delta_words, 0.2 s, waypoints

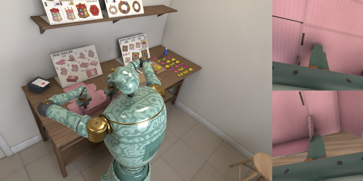R -85 965 1026, -3 100 3, 70 0 72, 0. L -276 1001 939, 0 98 22, 69 -16 71, 0. Base. Camera 1819, 9 64 77, 99 -13 0

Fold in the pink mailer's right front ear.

R left 3 down 1 near 2 tipaway 0 L down 4 away 1 tipaway 0 open 1 B500500500
